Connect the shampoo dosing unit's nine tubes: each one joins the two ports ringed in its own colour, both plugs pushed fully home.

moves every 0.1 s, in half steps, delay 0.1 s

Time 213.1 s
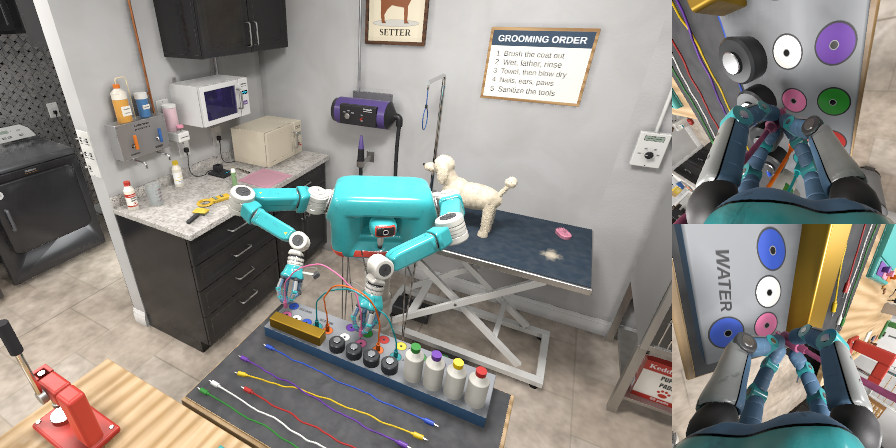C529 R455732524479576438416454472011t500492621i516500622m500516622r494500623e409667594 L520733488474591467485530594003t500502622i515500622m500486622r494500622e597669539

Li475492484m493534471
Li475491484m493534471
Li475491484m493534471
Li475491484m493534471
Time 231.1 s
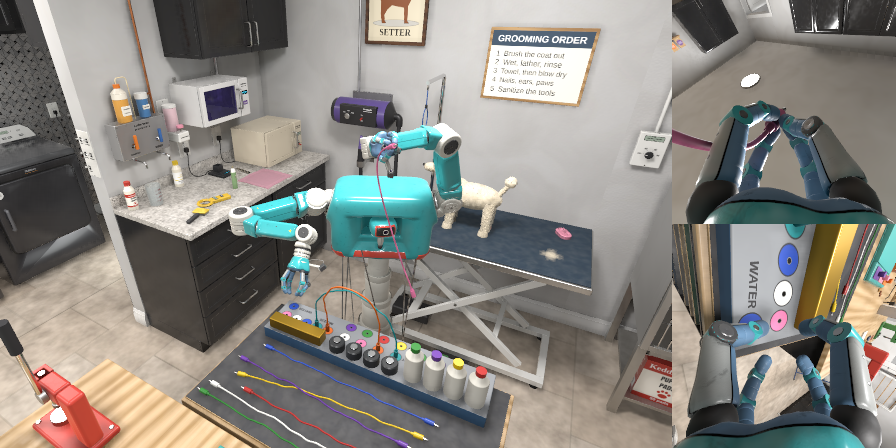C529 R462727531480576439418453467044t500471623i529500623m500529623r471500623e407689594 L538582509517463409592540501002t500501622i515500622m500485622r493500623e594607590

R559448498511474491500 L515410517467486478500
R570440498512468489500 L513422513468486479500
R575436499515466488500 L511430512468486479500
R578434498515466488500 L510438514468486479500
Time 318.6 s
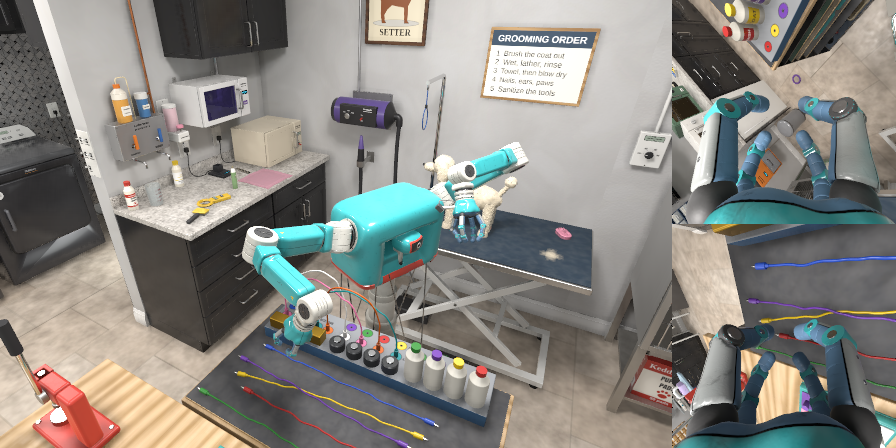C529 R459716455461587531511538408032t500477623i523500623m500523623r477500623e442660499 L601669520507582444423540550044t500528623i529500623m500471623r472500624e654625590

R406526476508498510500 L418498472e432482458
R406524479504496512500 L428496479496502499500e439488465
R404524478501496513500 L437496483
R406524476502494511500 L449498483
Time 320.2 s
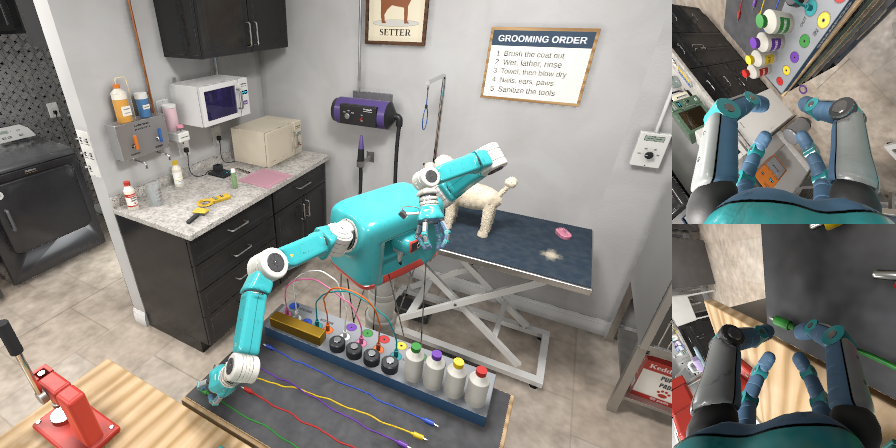C529 R408744443442574533511547413032t500477623i523500623m500523623r477500623e449671489 L575669511507580441423542548044t500528623i529500623m500471623r472500624e634622579

hold
R499498502
R489502505
R478508512
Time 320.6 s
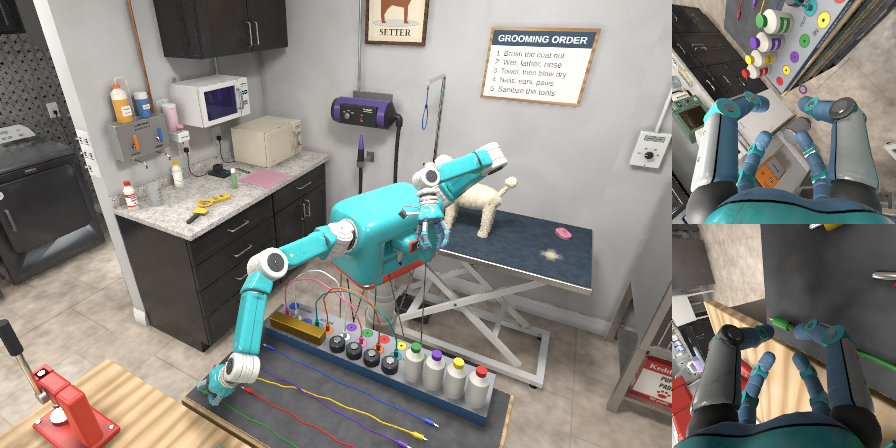C529 R407744443442574533511547413032t500477623i523500623m500523623r477500623e448671489 L575669511507580441423542548044t500528623i529500623m500471623r472500624e634622579

R470514516500502500500
R466520519
R473522516500502500500
R481522511
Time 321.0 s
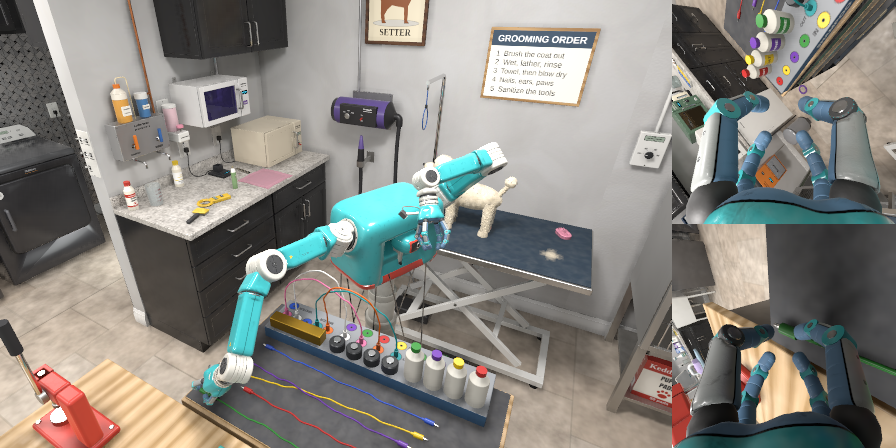C529 R401749447442574533510547412032t500477623i523500623m500523623r477500623e447673490 L575669511507580441423542548044t500528623i529500623m500471623r472500624e634622579

R488518507
R492510504
R495508504m500501501
hold
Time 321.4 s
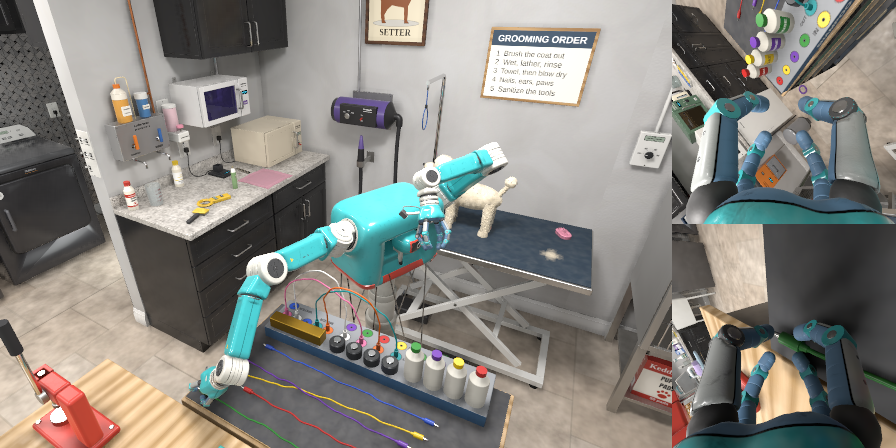C529 R399751448442574533510547412031t500477623i522500622m500522622r477500623e448674489 L575669511506580441423542548044t500528623i529500623m500471623r472500624e634622579

hold
R498502503t500505500i497500501m500497501r506500500
R501496503
Rt500505500i496500501m500496501
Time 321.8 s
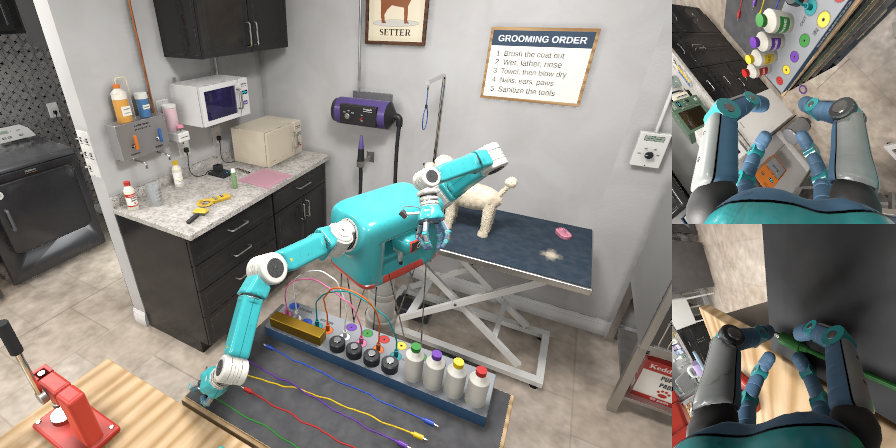C529 R399751448442575533510547412028t500480623i521500623m500521623r479500624e447674490 L575669511507580441423542548044t500528623i529500623m500471623r472500624e634622579

Rt500505500i495500500m500495500r506500500
Rt500505500i495500500m500494500r506500500
R500500500t500505500m500496500r506500500
Rt500505499i499500499m500500499r506500499
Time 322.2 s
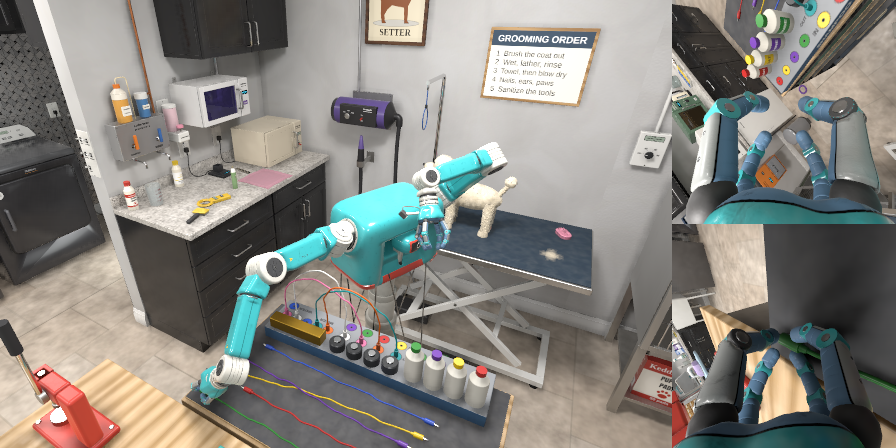C529 R400751448442574534510547412018t500486623i518500624m500517624r486500624e447674490 L575669511507580441423542548044t500528623i529500623m500471623r472500624e634622579

Rt500505500i500500499m500500499r506500499
R499500502t500505500r506500500
Rt500504500r505500500
R500502500t500505500r505500500
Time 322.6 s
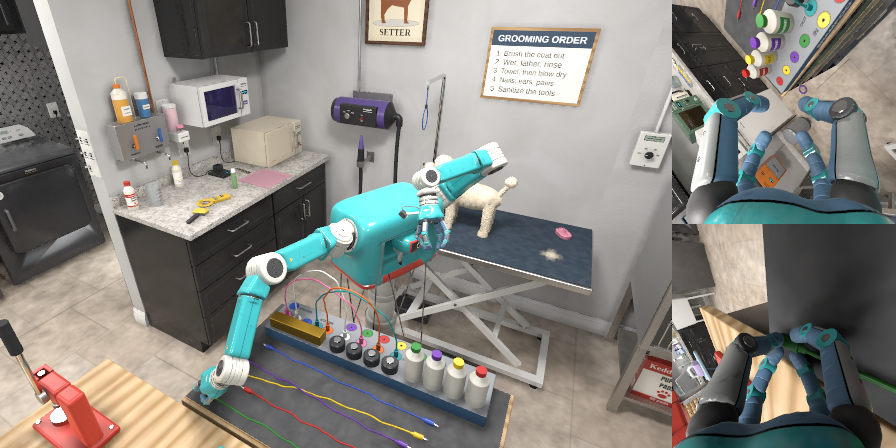C529 R399751448442574534510547412013t500491623i518500623m500517623r492500624e447674490 L575669511507580441423542548044t500528623i529500623m500471623r472500624e634622579

Rt500505500r505500499
Rt500503498i495500498m500495498r506500497
Rt500508494i488500494m500487494r514500491
Rt500513491i481500490m500481490r520500486
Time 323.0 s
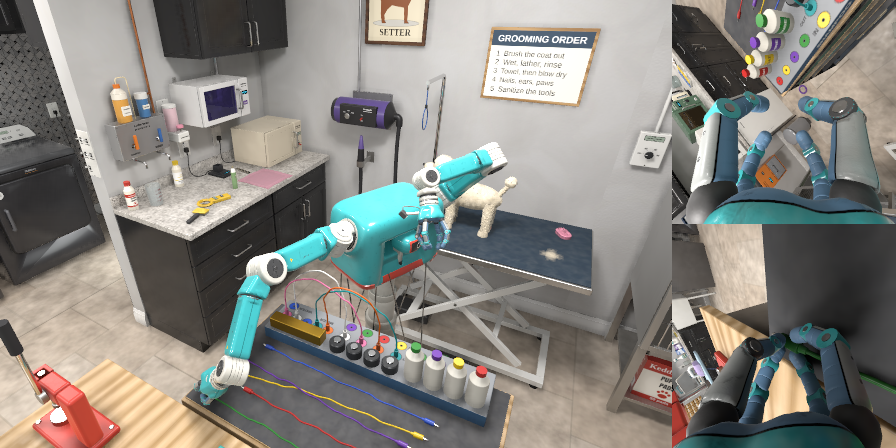C529 R399751448442574534510547412011t500493624i517500623m500517623r493500624e448674490 L575669511507580441423542548044t500528623i529500623m500471623r472500624e634622579

Rt500513491i481500489m500481489r521500485
R502502501i481500490m500482490r520500486
hold
hold
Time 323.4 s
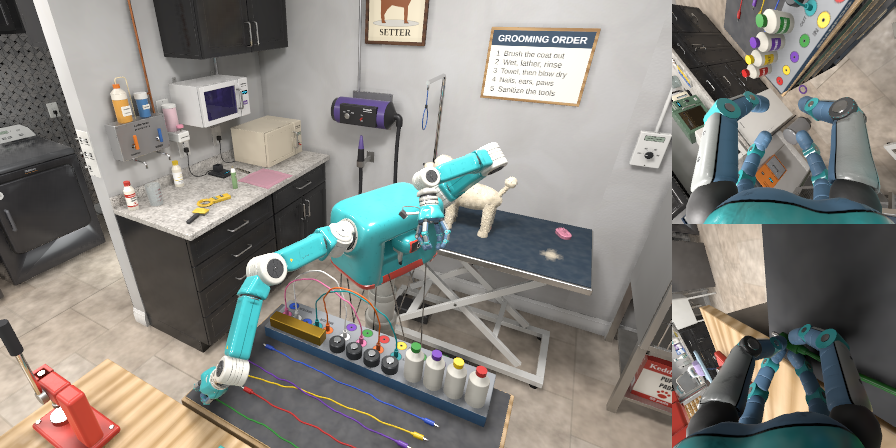C529 R399752448442574534510547412006t500495622i516500622m500514622r494500623e448674490 L575669511507580441423542548044t500528623i529500623m500471623r472500624e634622579

Rt500511493
R500500500
R500496500
R500490500
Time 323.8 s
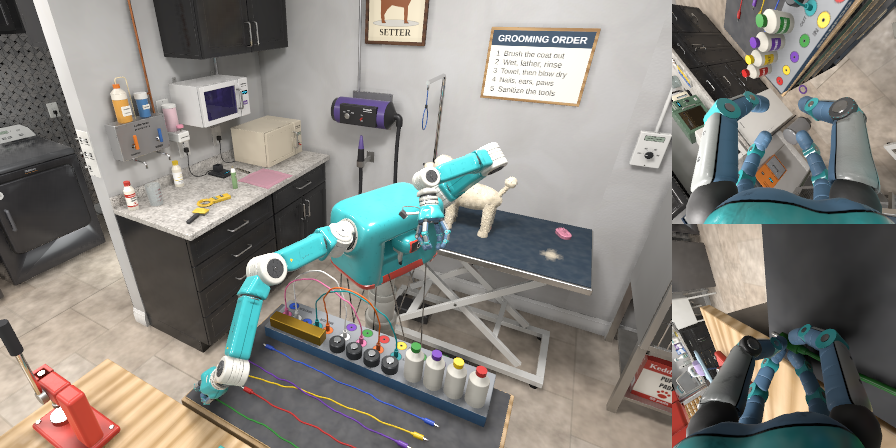C529 R399751448442574534510547412006t500495622i516500622m500514622r494500623e447674490 L575669511507580441423542548044t500528623i529500623m500471623r472500624e634622579

R502484501t500509494i485500492m500486492r517500489
R502476501t500507496i488500494m500488494r514500491
R502472501i487500494
R501480498
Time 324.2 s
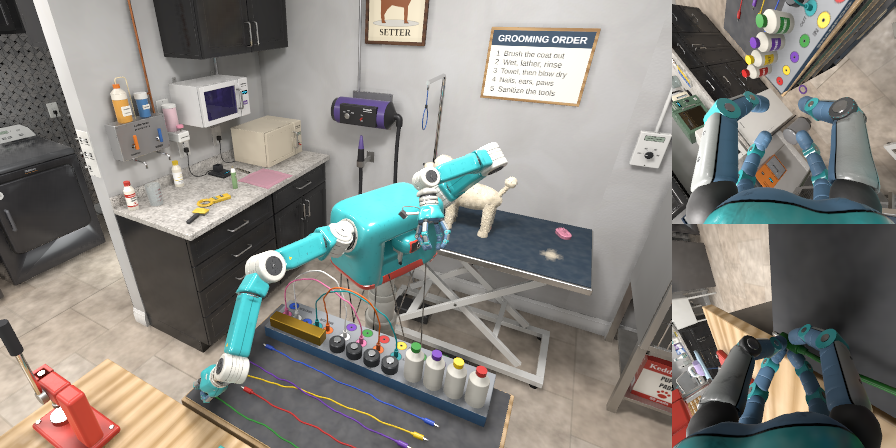C529 R400748448442574534510547412007t500494622i516500622m500515622r494500623e446672491 L575669511507580441423542548044t500528623i529500623m500471623r472500624e634622579

R500492500
Rm501489494
Ri486499493m501489494
R499494502500498500500i486499493m501489494
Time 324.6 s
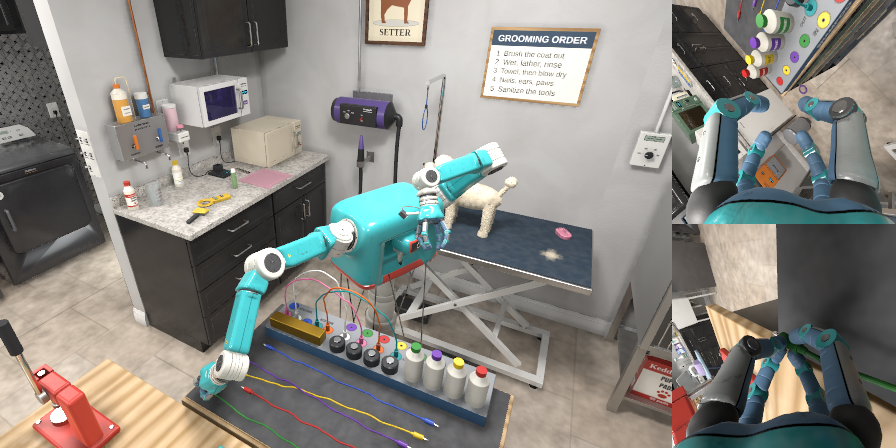C529 R400747448442574534510547412007t500494622i516500623m500514622r494500623e446671491 L575669511507580441423542548044t500528623i529500623m500471623r472500624e634622579

R504482498498496503500i486499493m501489494
R511466495494494506500i486499493m501489494
R523444491491488511500i486499493m501489494
R533424486487482516500i486499493m501489494
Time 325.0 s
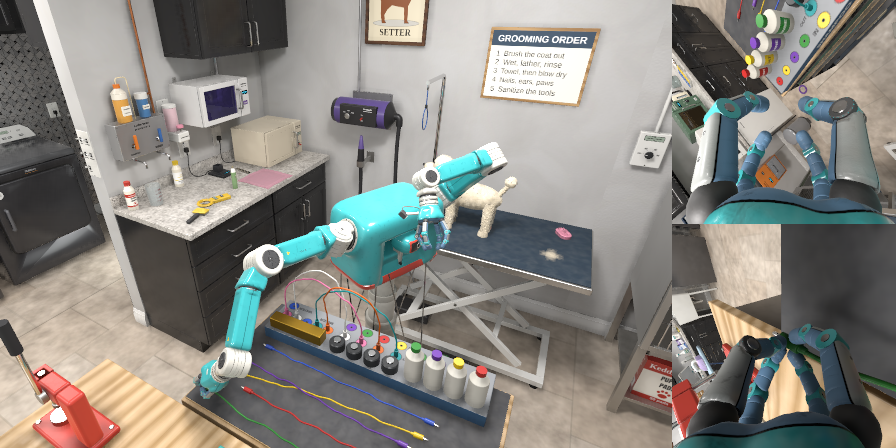C529 R401741447438573529512545412007t500494622i516500623m500515622r494500623e443667496 L575669511507580441423542548044t500528623i529500623m500471623r472500624e634622579

R545410479482476520500i486499493m501489494
R556398472479472525500i486499493m501489495
R563398470477470528500t500509495i484499492m501487494r516500490
R567402467476470530500t500510493i482499490m501485492r518500488
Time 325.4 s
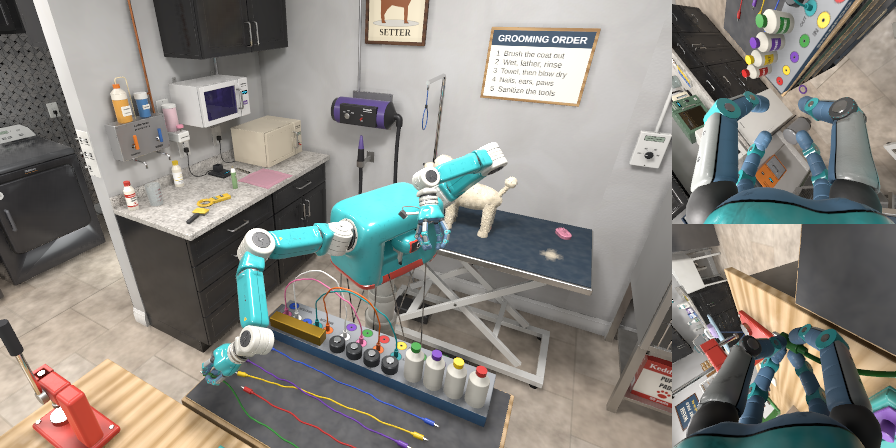C529 R412721441424564506523535409007t500494622i516500623m500515622r494500623e437662505 L575669511507580441423542548044t500528623i529500623m500471623r472500624e634622579

R567408467477470528500t500512493i481499489m501483491r519500487
R568412466477468528500i481499489m501483491
R568414466476468530500t500509494i484499491m501486492r517500489
R568420466477470528500t500508495i486499493m501488494r515500491
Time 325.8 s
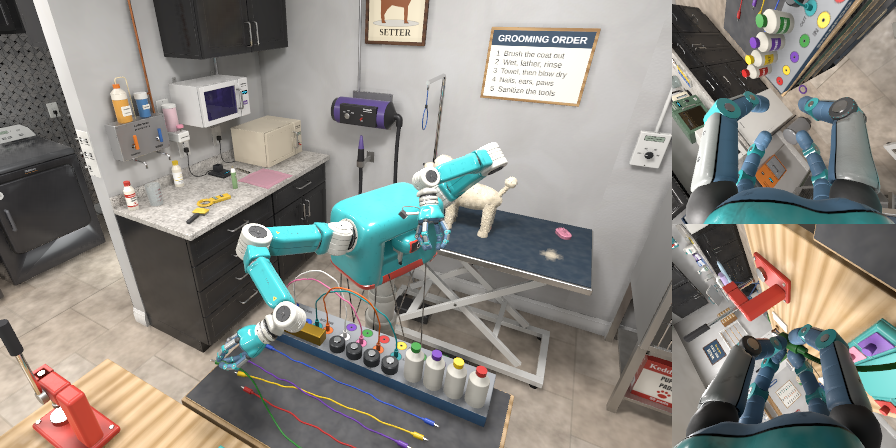C529 R427701433414545476538525411006t500495622i516500622m500514622r495500623e437661506 L575669511507580441423542548044t500528623i529500623m500471623r472500624e634622579

R572422464479468529500t500507496i487498494m502489495r514500492
R572422464479468529500i486498494m502489495
R572422464477468528500i486498493m502489494r514500491
R573426462475468527500i486498492m502489494
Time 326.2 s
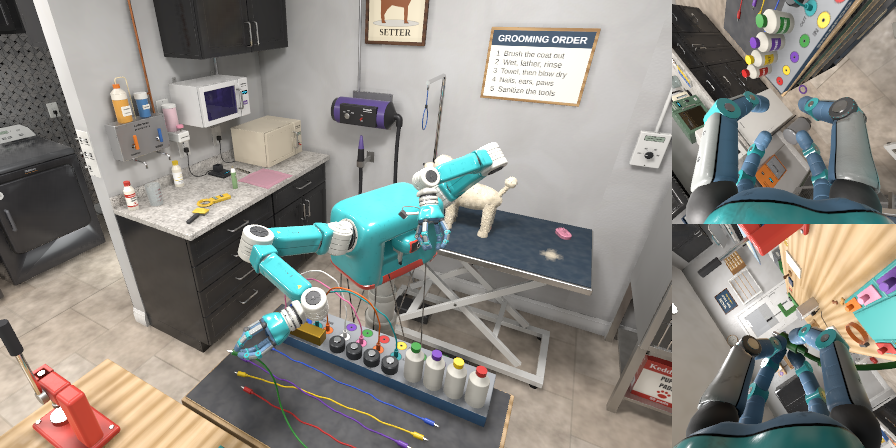C529 R443683424416520450554521418007t500494622i516500623m500515623r494500623e440660502 L575669511507580441423542548044t500528623i529500623m500471623r472500624e634622579

R576428461474468528500i486498492m502489494
R577428460476468530500i486498492m502489494
R578428458477468528500i486498493m502489494e522494478
R578430458477468528500i486498493m502489494e524490478
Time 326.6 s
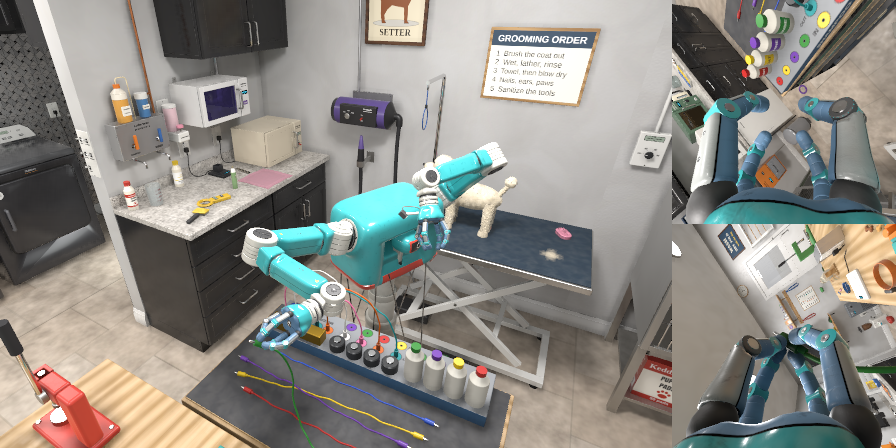C529 R460667414430491429568520430007t500494622i516500622m500515622r494500623e444660497 L575669511507580441423542548044t500528623i529500623m500471623r472500624e634622579

R578430458477468528500i486498493m502489494
R578432458477468528500t500509495i485498493m502488494r515500491
R580432455474468528500t500508495i486498493m502489495r514500491
R583432454475468527500t500509495i484498492m502487494r516500490
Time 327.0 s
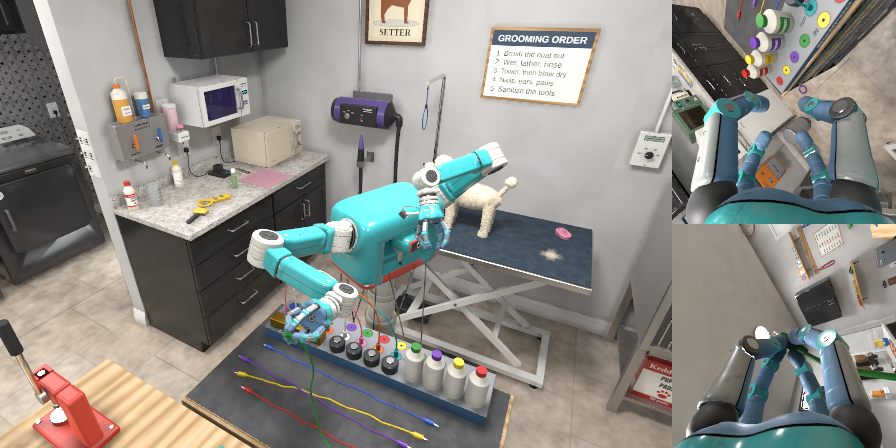C529 R479651404453465419579524444007t500494622i516500623m500515622r494500623e450659492 L575669511507580441423542548044t500528623i529500623m500471623r472500624e634622579

R583430454477468528500t500510493i482498490m502485492r518500488
R583430454477468528500t500512493i481498489m502483491r519500487
R584428452477468528500i481498489m502483491e542494473
R584428452477468528500t500511493i481498489m502484491e549490473
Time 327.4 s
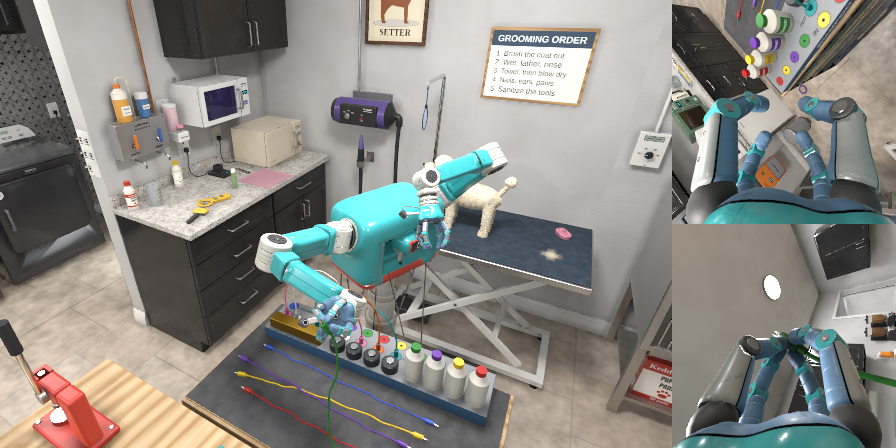C529 R498636393482443419585533458006t500495622i516500622m500514622r495500623e458658486 L575669511507580441423542548044t500528623i529500623m500471623r472500624e634622579

R580428455478470526500i481498489m502484491
R572432459479472525500i481498489m502484491
R558440466482476520500i481498489m502484491
R545450475488482514500i481498489m502484491
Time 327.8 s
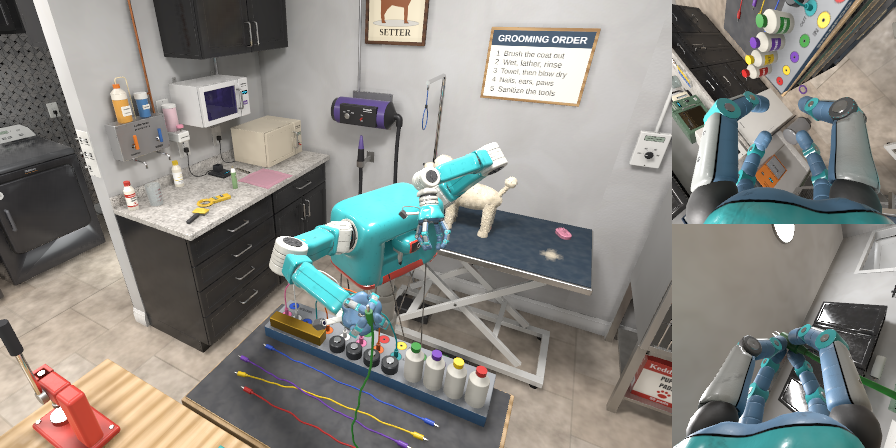C529 R516620383512430429585544471006t500495622i516500622m500514622r495500623e470657480 L575669511507580441423542548044t500528623i529500623m500471623r472500624e634622579

R530456484491488511500t500509494i484497491m503487493r517500489
R517466492493492507500t500507496i487497493m503490495r514500491
R507482497i487497493m503490495
R500492500i486497493m503489495
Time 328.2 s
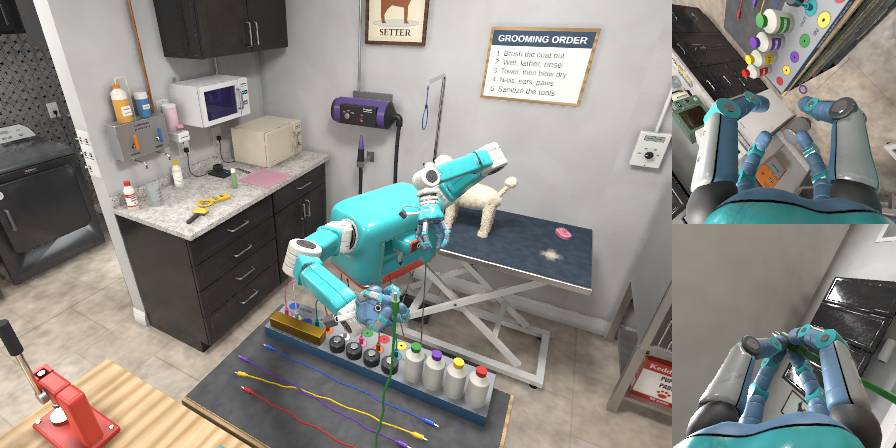C529 R522612379523427435584549475007t500494622i516500622m500515622r494500623e476657478 L575669511507580441423542548044t500528623i529500623m500471623r472500624e634622579

Ri486497493m503489495
Ri486497493m503489495
Ri487500494m500488494
hold
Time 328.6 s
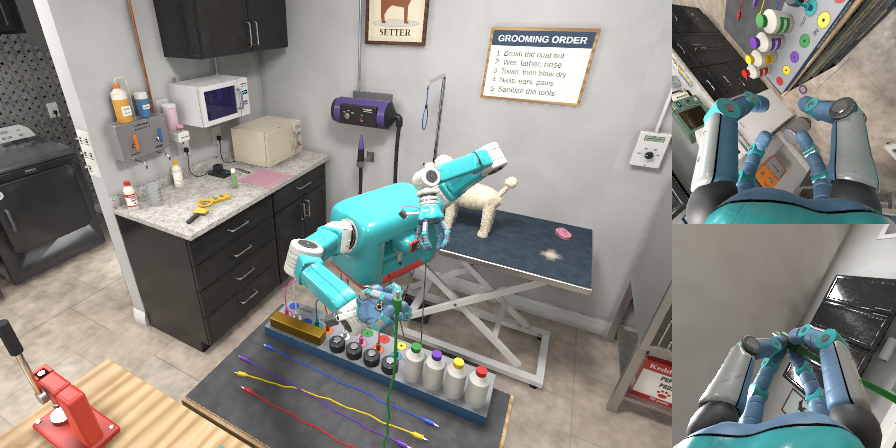C529 R523612379523427435584549475007t500494622i516500622m500515622r494500623e477656478 L575669511507580441423542548044t500528623i529500623m500471623r472500624e634622579

R498496503
hold
R498496503
hold
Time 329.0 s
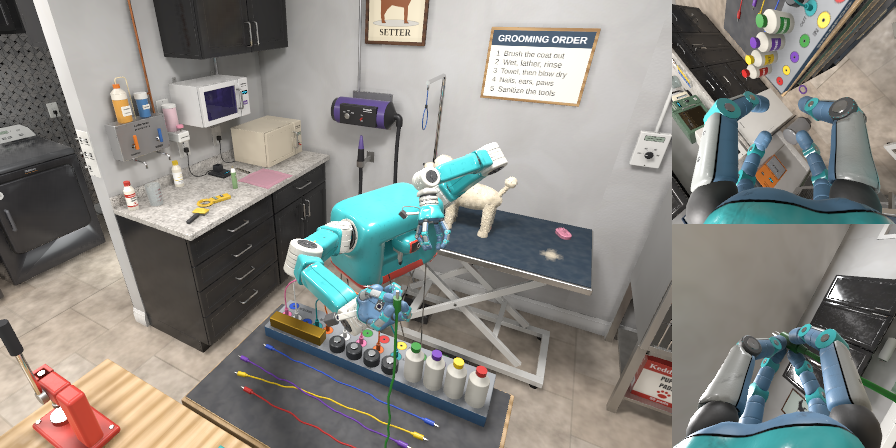C529 R522612379523427435584549475007t500494622i516500623m500515622r494500623e476656478 L575669511507580441423542548044t500528623i529500623m500471623r472500624e634622579

hold
hold
hold
R499486502
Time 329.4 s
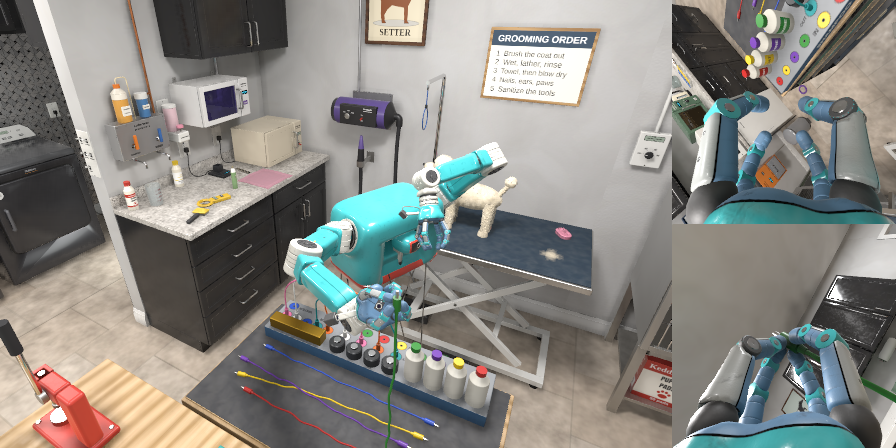C529 R522612379523427435584549475007t500494622i516500623m500515622r494500623e476656478 L575669511507580441423542548044t500528623i529500623m500471623r472500624e634622579

R499472504499500497500
R500458507
R501448513498498496500
R505436522497496493500e507474507
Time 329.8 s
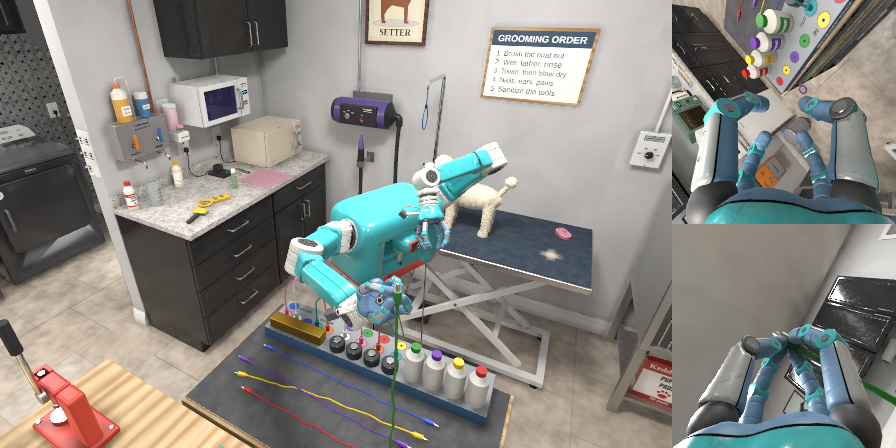C529 R522606380522427435584547475007t500494622i516500623m500515622r494500623e477654478 L575669511507580441423542548044t500528623i529500623m500471623r472500624e634622579

R507430529497496493500
R511426534497496493500
R514424538497496491500
R519420544498496489500
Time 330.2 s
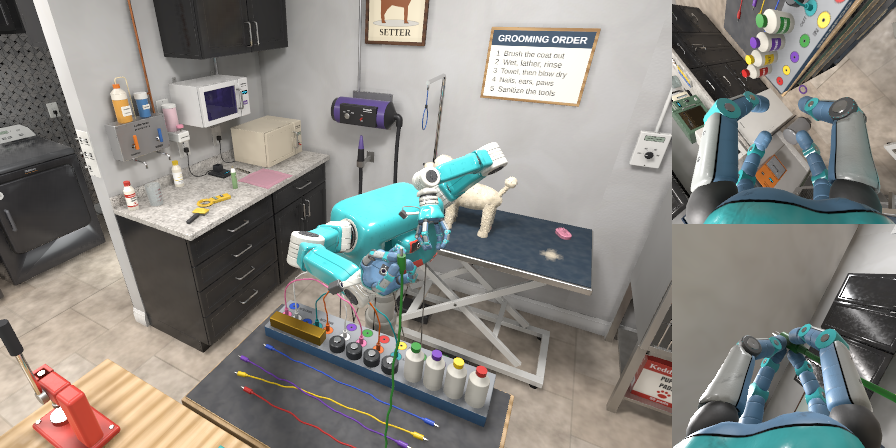C529 R524591386519424438588542477007t500494622i516500623m500515622r494500623e479648480 L575669511507580441423542548044t500528623i529500623m500471623r472500624e634622579

R525416553498496489500
R529412569496494488500
R530414582496492488500e500460522
R533418591499490487500
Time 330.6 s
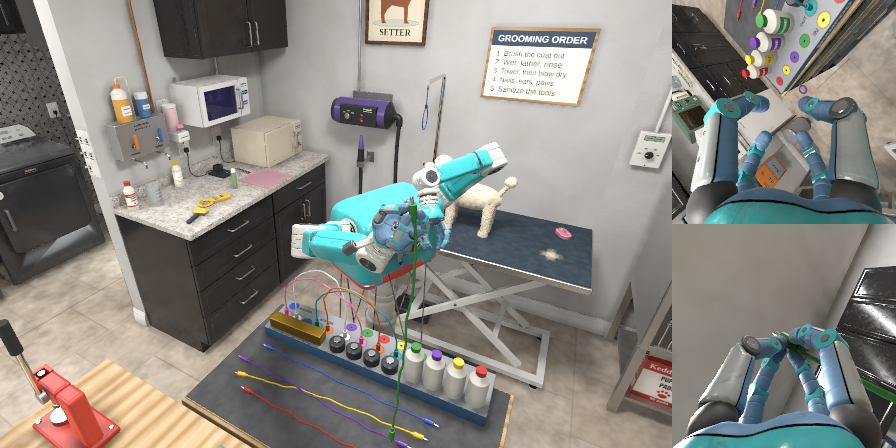C529 R530573399515421440592533480007t500494622i516500623m500515622r494500623e480641484 L575669511507580441423542548044t500528623i529500623m500471623r472500624e634622579

R538424599500490488500
R544436603501490491500
R548446606500488493500
R549456614501486496500e497466527
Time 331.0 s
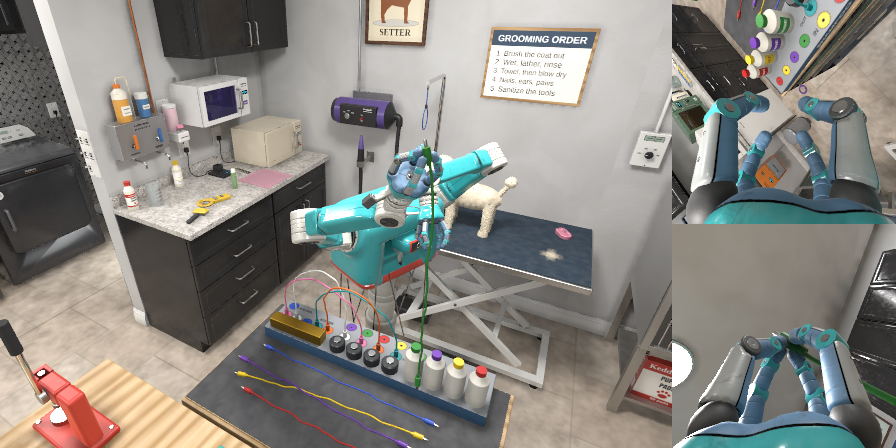C529 R540558420513421441596526487007t500494622i516500623m500515622r494500623e480634489 L575669511507580441423542548044t500528623i529500623m500471623r472500624e634622579

R550464621503486499500
R549472626503488502500
R551480630501488506500
R551486627499488509500e503470528
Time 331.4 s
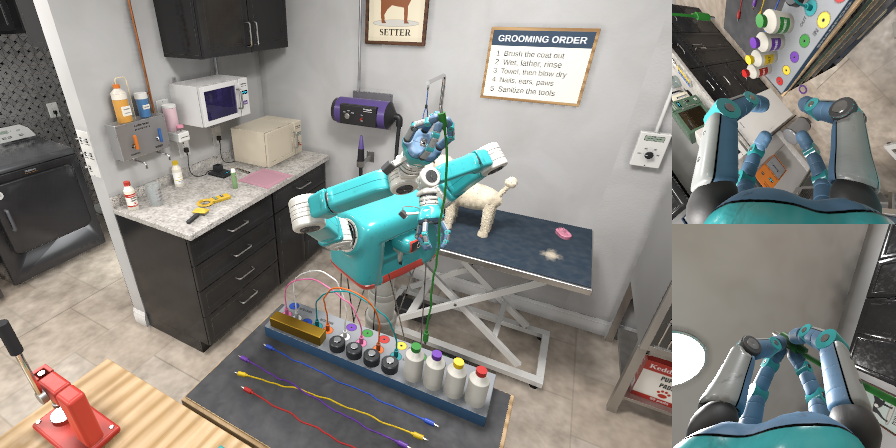C529 R551551447519422441597526497007t500494622i516500623m500515622r494500623e480627495 L575669511507580441423542548044t500528623i529500623m500471623r472500624e634622579

R548488623498490511500e506468530
R546492616498492511500e512470529
R542494604498494511500e514472526
R538496592497494512500e512476525
